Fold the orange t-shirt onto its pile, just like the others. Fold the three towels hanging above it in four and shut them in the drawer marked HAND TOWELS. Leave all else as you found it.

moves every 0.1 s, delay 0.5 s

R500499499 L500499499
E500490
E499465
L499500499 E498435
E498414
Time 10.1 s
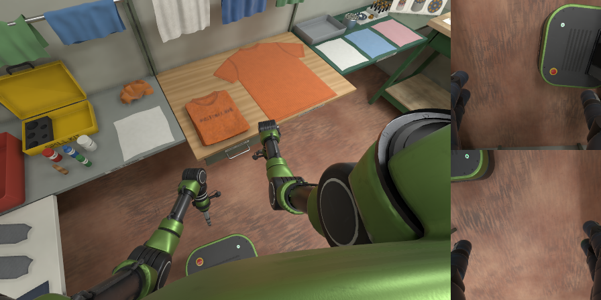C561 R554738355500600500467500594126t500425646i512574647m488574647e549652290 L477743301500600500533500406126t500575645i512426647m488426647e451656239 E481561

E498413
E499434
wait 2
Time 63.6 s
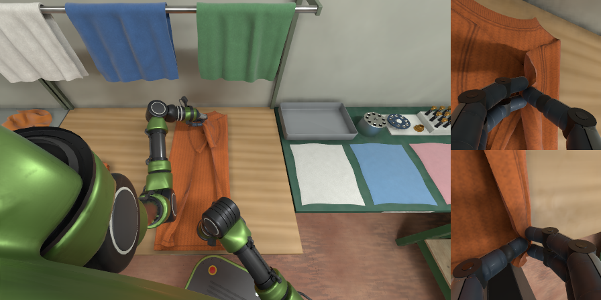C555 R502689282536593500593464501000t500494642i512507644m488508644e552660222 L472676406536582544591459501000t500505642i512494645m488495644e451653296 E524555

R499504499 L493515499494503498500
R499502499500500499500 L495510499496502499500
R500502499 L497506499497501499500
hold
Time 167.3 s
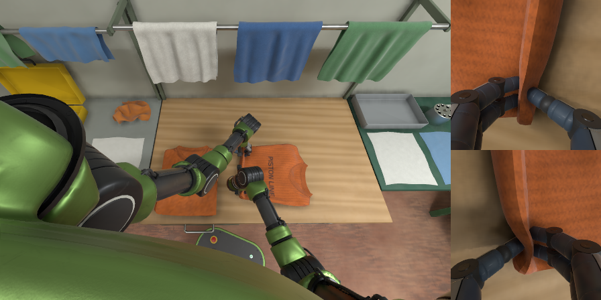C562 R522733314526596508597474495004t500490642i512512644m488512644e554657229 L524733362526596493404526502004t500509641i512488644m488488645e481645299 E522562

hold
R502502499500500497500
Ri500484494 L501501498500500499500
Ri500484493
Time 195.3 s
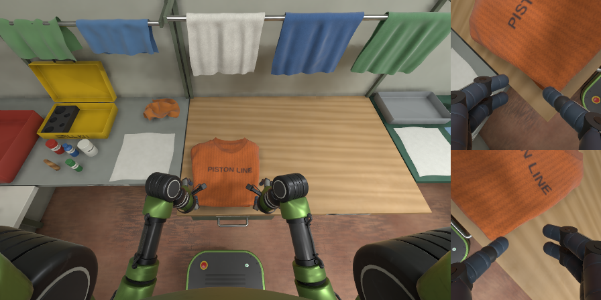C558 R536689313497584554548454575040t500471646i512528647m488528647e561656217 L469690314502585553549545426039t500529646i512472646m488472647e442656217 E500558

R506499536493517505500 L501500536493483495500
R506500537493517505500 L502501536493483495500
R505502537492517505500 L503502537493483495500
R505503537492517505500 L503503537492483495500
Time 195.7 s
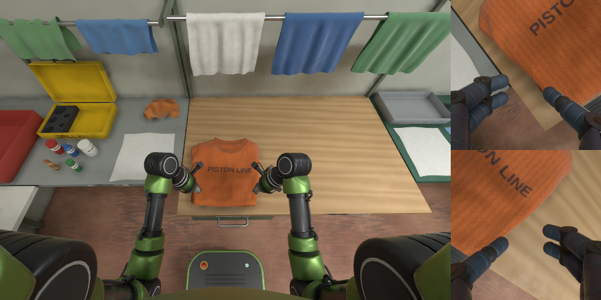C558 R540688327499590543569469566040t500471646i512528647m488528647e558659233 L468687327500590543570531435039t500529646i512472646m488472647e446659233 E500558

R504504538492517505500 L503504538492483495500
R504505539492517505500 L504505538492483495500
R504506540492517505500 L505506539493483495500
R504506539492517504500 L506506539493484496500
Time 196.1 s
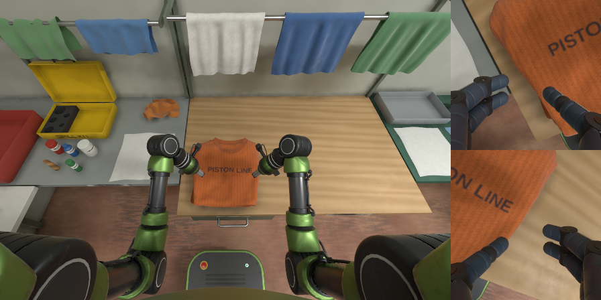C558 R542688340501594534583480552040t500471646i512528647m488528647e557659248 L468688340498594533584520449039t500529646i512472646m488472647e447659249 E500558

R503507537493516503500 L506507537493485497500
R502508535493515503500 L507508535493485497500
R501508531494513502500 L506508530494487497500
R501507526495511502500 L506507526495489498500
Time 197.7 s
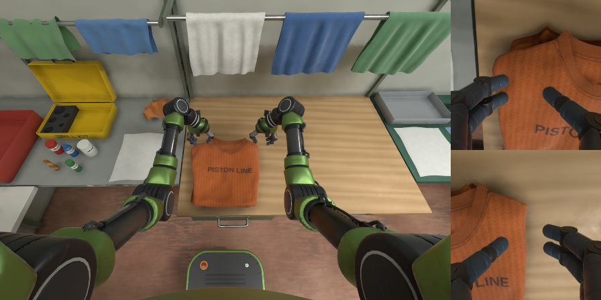C558 R545696378500600505600500500040t500471646i512528647m488528647e559645288 L474696377500600505600500500039t500529646i512472646m488472647e450645288 E500558

R500499498 L500498498
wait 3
R499502499500500502500 L500502498
R499505498500500504500 L501505497499500500500
R499511497499499508500 L502511495
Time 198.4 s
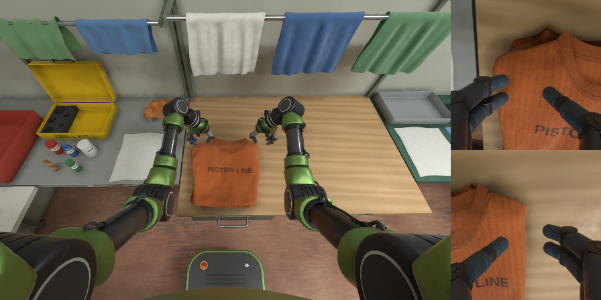C558 R545696378500600505600500500040t500471646i512528647m488528647e559645288 L473696377500600505600500500039t500529646i512472646m488472647e450645288 E500558

R498516497498499511500 L503514494498500500500
R498519497498499513500 L503517493498500500500
R497520497498500513500 L503518493498500500500
R498520496498500513500 L504518493498500500500
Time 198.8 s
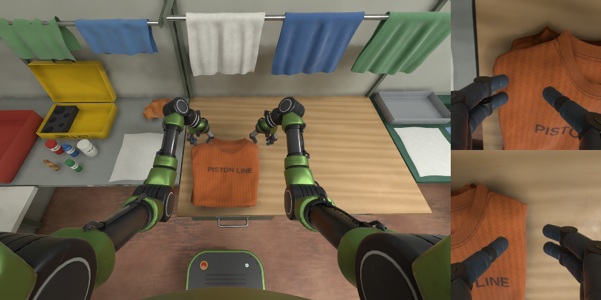C558 R545696378499600505600501500040t500471646i512528647m488528647e559645288 L474696377500600505600500500039t500529646i512472646m488472647e450645288 E500558

R497519496498500513500 L504517493498500500500
R498516496499500511500 L503513494
R499511498499500508500 L502509495499500499500
R499505498 L501505497
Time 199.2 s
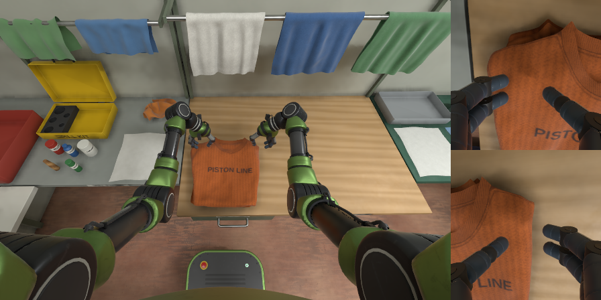C558 R543702377486599503599514501040t500471646i512528647m488528647e561645289 L474701375500600503600500500039t500529646i512472646m488472647e450646287 E500558

L500502498
R499500498 L499500499500500500500
hold
hold
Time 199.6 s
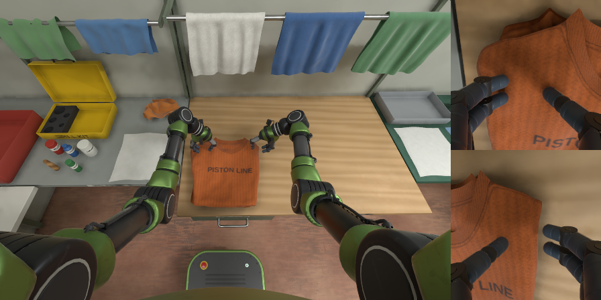C558 R542709376471596500596529500040t500471646i512528647m488528647e564643291 L476707373500600501600500500039t500529646i512472646m488472647e451646286 E500558

L500499499
R500500499
R499503499 L500502499
R497506499 L500506499
R497507499 L500507499500500501500
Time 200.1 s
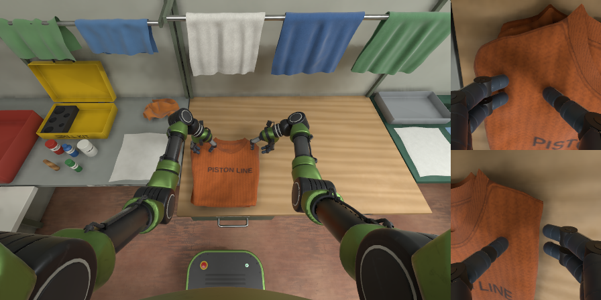C558 R542710376469595500595531501040t500471646i512528647m488528647e564642292 L476708373500600500600500500039t500529646i512472646m488472647e451646286 E500558

R498505499
R499503499 L500503498
R499502499 L500502498t500501499
R498502499
L500501499
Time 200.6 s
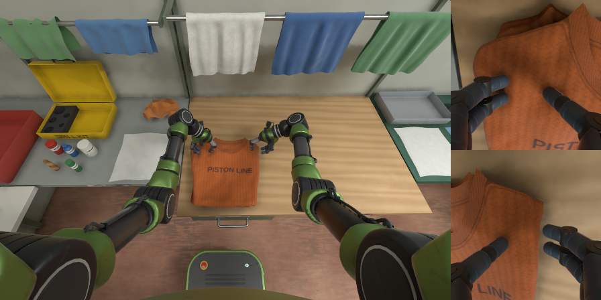C558 R542711376469595500595531500040t500471646i512528647m488528647e564642292 L476709373500600500600500500039t500529646i512472646m488472647e451646287 E500558

R498502499
R499502499
R499502499 L500501499
R499502499 Lt500501501
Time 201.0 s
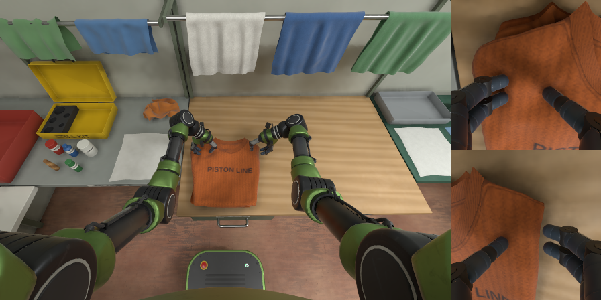C558 R541713376469595500595531500040t500471646i512528647m488528647e564642293 L476711373499600500600501500039t500528646i512472646m488472647e451646287 E500558

R499502499 L500501499
hold
R499501499 L500501499i500501501
hold
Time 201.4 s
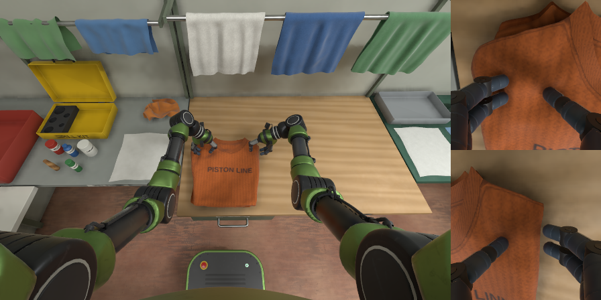C558 R541714376469595500595531501040t500471646i512528647m488528647e564642293 L476711373499600500600501500039t500529645i512472646m488472647e451646287 E500558

hold
Lt500502500
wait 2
Lt500502501i500500499
L499501499
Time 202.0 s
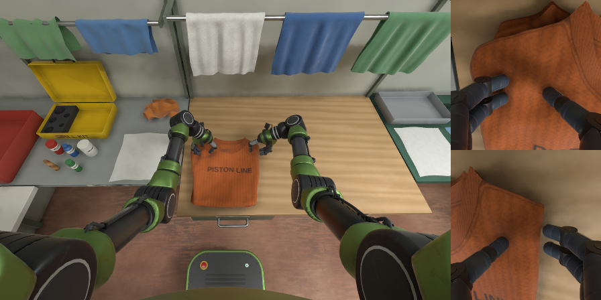C558 R541715376469595500595531501040t500471645i512528647m488528647e564641294 L476712373499600500600501500039t500528645i512472647m488472647e451646287 E500558

R499501498 Lt500502501
L500502499
Lt500501500
R498501499t500504499i500497499m500497499 L501501499t500496499i500503500m500503500
R497501499t500503500i500497500m500497500 L502501499t500491498i500506499m500507499
R497501499t500504499i500496499m500497499 L502502499t500485495i500512497m500512497
R497501499t500512497i500491498m500491498 L502502499t500478492i500517495m500518495
R497501498t500521492i500484495m500484495 L502501499t500482493i500516495m500516495
R497500498t500524491i500482495m500482495 L503500499t500488496i500511497
R497501498t500521492i500485496m500485496 L503501499t500495500i500506500m500507499
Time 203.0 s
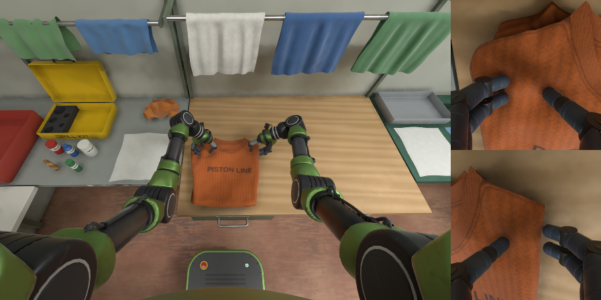C558 R540715376469595500595531501037t500473645i512527646m488527646e564641294 L476712373500600500600500500036t500527645i512473646m488473647e451646287 E500558

R498501499t500514495i500490497 L503501499t500497501i500503501m500505500
R498501499t500510498i500493499m500493499 L503501499
R498501499t500508499i500494499m500494499 L503501499t500495499i500504499m500506499
R498501499 L503502499i500504499
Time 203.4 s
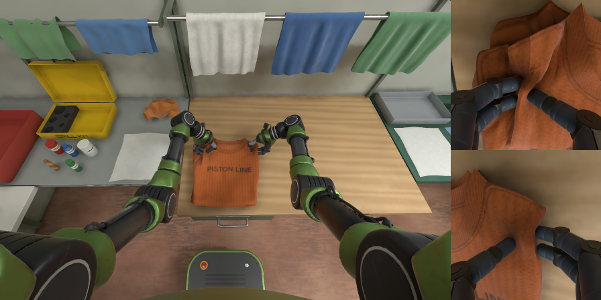C558 R539715376469595500595531501015t500484642i512515643m488515643e564641294 L477712373499600500600501500006t500510640i512488643m488486643e452646287 E500558

R497501499t500508498i500492498m500492498 L503502499t500494498i500506498m500507498
R496501499t500508497 L503502499t500492497i500508498m500510497
Rt500510496i500490497m500490497 L503502499t500489496i500510497m500512496
R496501499t500511495i500488496m500488496 L503502499t500485493i500514495m500516494
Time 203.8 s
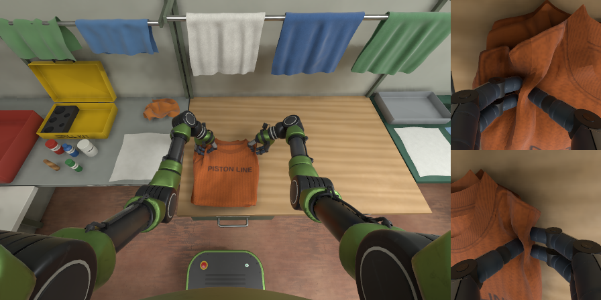C558 R538715376469595500595531501002t500491640i512510643m488511643e563642294 L478712373499600500600501500006t500511642i512488644m488486645e452645288 E500558

R496501498t500513494i500487495m500486495 L503502499t500484492i500514494m500516494
R495501498t500515493i500485494m500485494 L504501499t500484492i500515494m500517494
R495501498m500485493 L504502499
R495501499500499500500 L504502499m500517493
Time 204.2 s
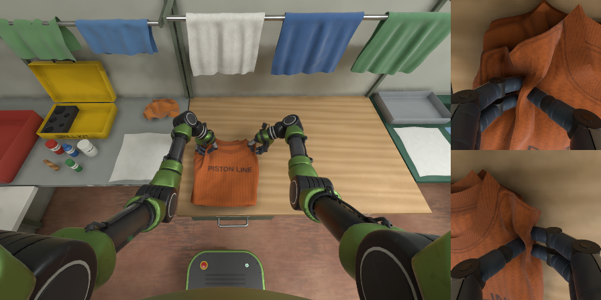C558 R537714376469595500595531501002t500492641i512511644m488511645e563642294 L479712373499600500600501500005t500509642i512488645m488486645e452645288 E500558

R495501499t500516492i500485493m500484493 L503502499t500484492
hold
R498501498 L502501499
Li500516493
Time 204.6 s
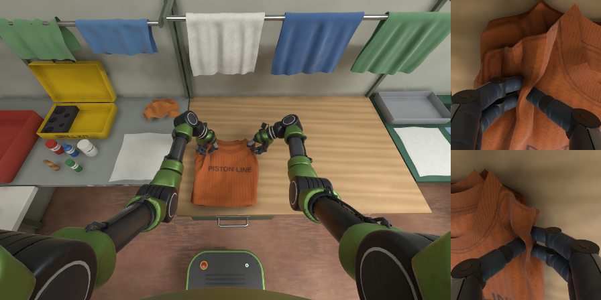C558 R537714376469595500595531500001t500493641i512511645m488511645e562642294 L480712373499600500600501500002t500508642i512489645m488487645e452645288 E500558

hold
L501502499
hold
hold
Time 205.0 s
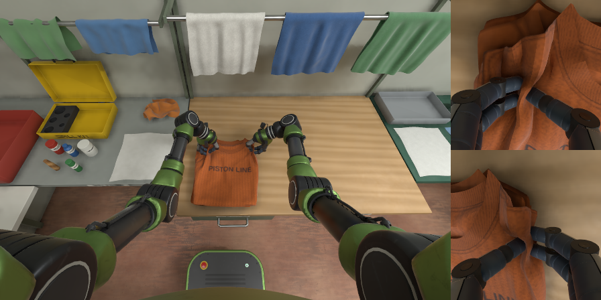C558 R536714376469595500595531501000t500493642i512510645m488510645e562642294 L481712374499600500600501500002t500507642i512489645m488487645e453645288 E500558

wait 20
R498501499 L500500499500500498500
R498500499 L500497499500500497500
R498498498500501501500 L500492499500500494500
R498496498500501502500 L501487499500500491500
R498495498500501503500 L501483498500500488500
R498493498500500503500 L501481498500500487500m500517493
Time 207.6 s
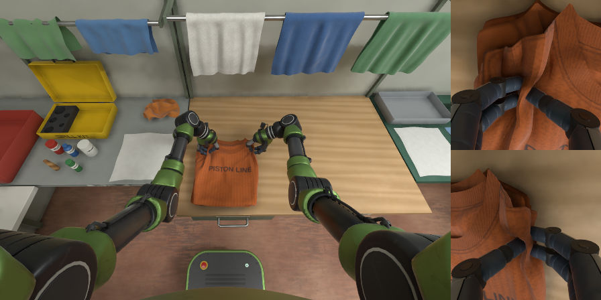C558 R536714376469595500595531501000t500493642i512510645m488510645e562642294 L481712373499600500600501500002t500507642i512489645m488487645e453645288 E500558

R498493498500500504500 L501481499500499485500
R498493499500500504500 L502483499500500484500t500483491
R498494499500500505500 L502485499500500484500
R499495499500500505500 L504487499500500483500
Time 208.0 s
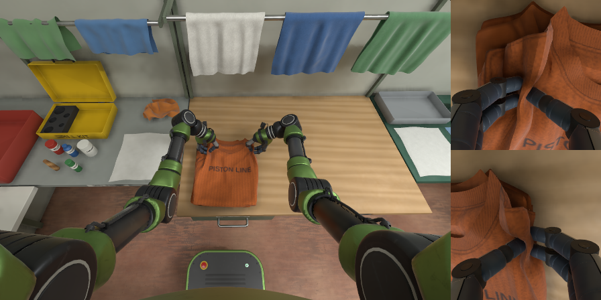C558 R535713376468595500595532500000t500493642i512510645m488510645e562642292 L481709373507600500600493500002t500508642i512489645m488488645e452645287 E500558

R499496499500500505500 L505488499500500482500
R500496499500500505500 L506489498500500482500
R500496499500500505500 L506491498500500483500
R500497499500500505500i500485494 L506493498500500484500
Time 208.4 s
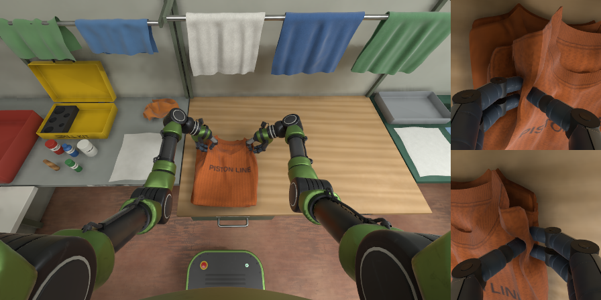C558 R534711376463593500593537500000t500493642i512510645m488510645e563642292 L482703373525597500597475501001t500508642i512489645m488489645e449646286 E500558

R500498499500500504500 L504495499501500487500
R500498499500500503500 L503497499500500491500
Ri500484493
hold
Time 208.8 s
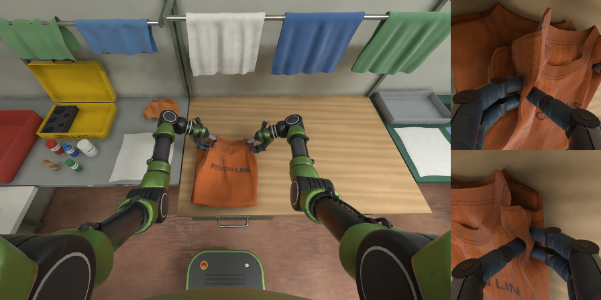C558 R534710376458591500591542500000t500493642i512510645m488509645e564642293 L485699373545589500589455501001t500508642i512490645m488489645e446646286 E500558

L500499498
hold
hold
hold
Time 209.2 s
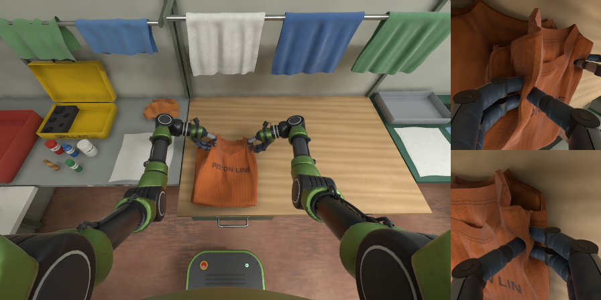C558 R534709376453589500589547500000t500493642i512510645m488509645e565641294 L487697373557582500582443500001t500508642i512490645m488490645e444646287 E500558

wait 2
L500499499
Re500507499 Le500506500
R499498498e499513497 L500498499e500512499
Re499520496 Le501517498
Re499521497 Le500519499
R500499499e500523497 Le500521500
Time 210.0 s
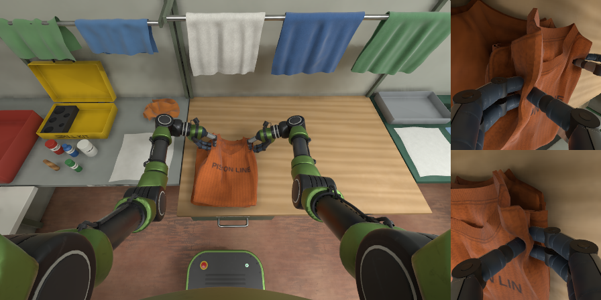C558 R534709376453588500588547500000t500493642i512510645m488509645e565641294 L487697372558582500582442501001t500508642i512490645m488490645e444646287 E500558

Re500525497 Le500523500
Re500525498 L500499499e500524500
Re500524499 Le500523501
Re500522500 Le500521501
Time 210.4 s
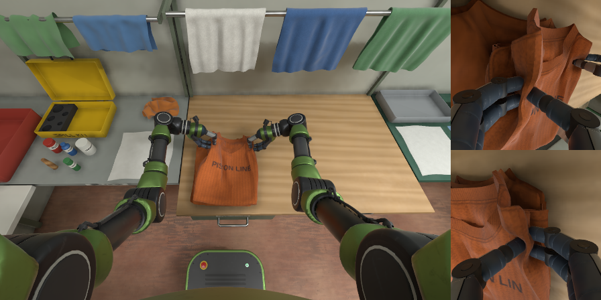C558 R534705376453588500588547500000t500493642i512510645m488509645e564641292 L487693372558582500582442501001t500508642i512490645m488490645e444645286 E500558

Re500519501 L500499499e500518502
R500500499e500515501 Le500515502
Re500510502 L500500499
hold
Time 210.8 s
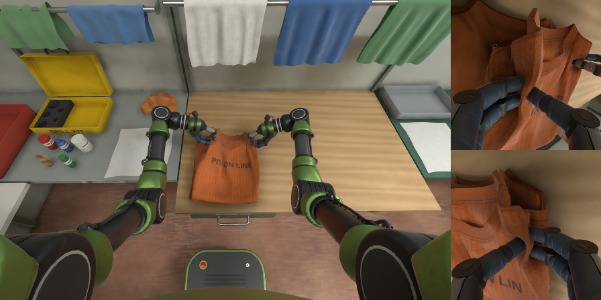C558 R534696376453588500588547500000t500493642i512510645m488509645e564642291 L487685372558582500582442501001t500508642i512490645m488490645e444645286 E500558

hold
hold
hold
hold
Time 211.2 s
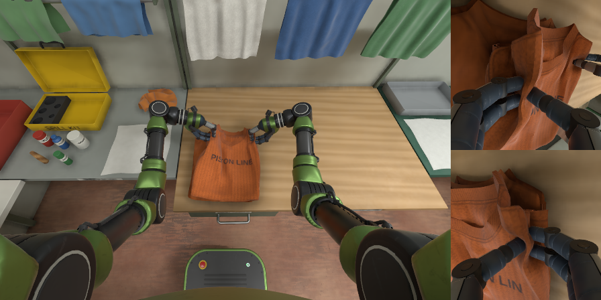C558 R534690376453588500588547500000t500493642i512510645m488509645e564643290 L487678372558582500582442501001t500508642i512490645m488490645e444646286 E500558

hold
L500500499501500499500
L501501499501500498500
L502503499500499496500
R500499499500500501500 L502505499500499494500
R500499499500500502500 L502507499500500491500
L502508499501500490500
R500499499500500502500 L501509499501500491500
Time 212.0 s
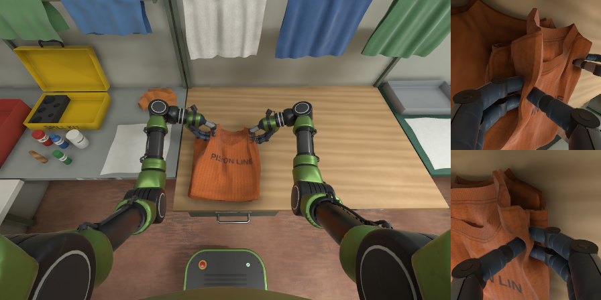C558 R534689376453588500588547500000t500493642i512510645m488509645e564644290 L487677372558582500582442501001t500508642i512490645m488490645e444646286 E500558

R500500499500500503500 L499509499501500492500
R500500499500500504500 L496509499500500493500
R499500500501500504500 L492508499500500495500
R498499500501500505500 L487508499500500496500i500515494
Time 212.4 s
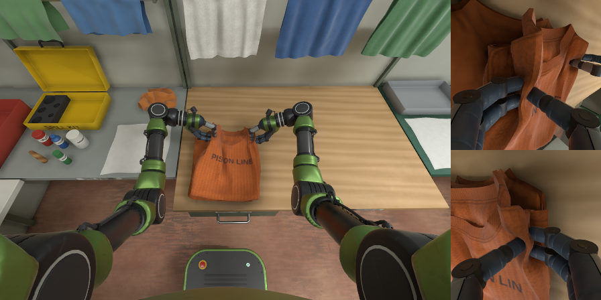C558 R534689376452588500588548500000t500493642i512510645m488509645e564644290 L488679373563577500577437501001t500508642i512490645m488490645e444647285 E500558

R498500500500500505500 L483508499
R497500499500500505500 L482508499500500498500
R496500499500500505500 L482508499i500515493
R495500499500500505500 L483507499t500482490
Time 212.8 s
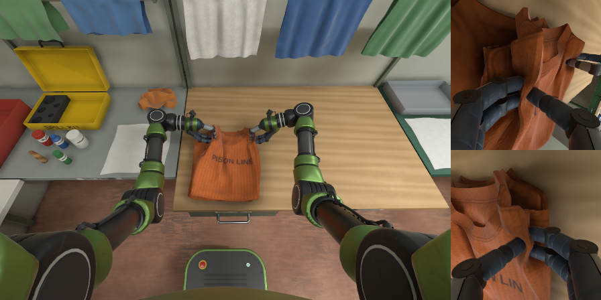C558 R534689376449586500586551500000t500492642i512510645m488509645e565644290 L488682373571570501570429500001t500508642i512490645m488490645e443646286 E500558

R494500500500500505500 L484506499
R492500500500500505500 L485505499
R491501499500500505500 L486504499
R491501499500500504500 L487504499
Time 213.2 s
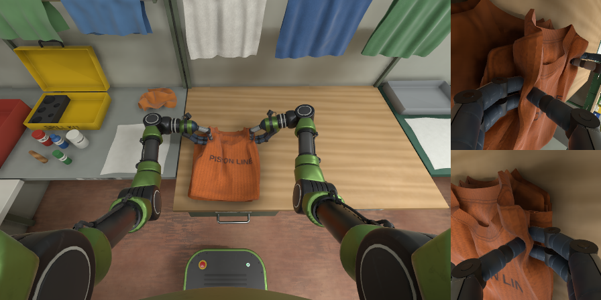C558 R533689376444583500583556500000t500492642i512510645m488509645e565643291 L483685373574567501567426500001t500508643i512490645m488490645e440645287 E500558

R493500499500500503500 L489503499
R495500499 L493501499
R496499499t500517491 L496500499
R498499498500500501500
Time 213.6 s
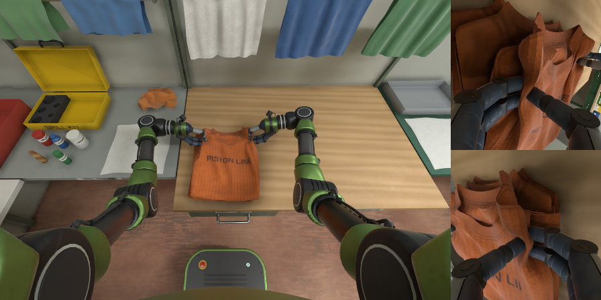C558 R531689376440580500580560500000t500492642i512510645m488509644e566643292 L477688373574567501567426500001t500508643i512491645m488490645e438644289 E500558

hold
R500500499
R500500499
hold
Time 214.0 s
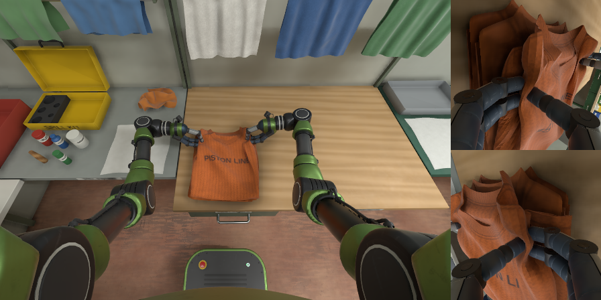C558 R528690376436577500577564500000t500492642i512510645m488509644e565642292 L473689373574567501567426500001t500508643i512491645m488490645e436644289 E500558

hold
hold
hold
R500499499
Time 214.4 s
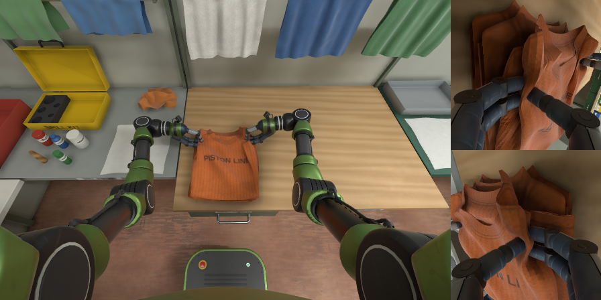C558 R528690376436576500576564500000t500492642i512510645m488509644e565642292 L472689373574567501567426500001t500508643i512491645m488490645e436643290 E500558

hold
Rt500513493i500488494m500489495 Lt500485493i500512495m500513494
Rt500503499i500496499m500497499 Lt500495498i500504498m500505498
R500498499t500489503i500508501m500509502 L499499499t500510502i500491501m500492501
R500498499501500499500t500491504i500506502m500506502 Lt500508503i500495502m500495502
R501497499t500482503i500515501m500516502 L499498499500500501500t500517503i500486502m500486501
R501497499i500512501m500512501 L499498499500500502500t500514501i500488501
R502496499500500498500t500491500i500509500m500509500 L498498499500500503500t500509500i500491500
R503496499t500497500 L498498499500500503500
R504496498500500497500i500501500 L497497499500500503500
R505497498500500497500 L495497499500500503500t500499500
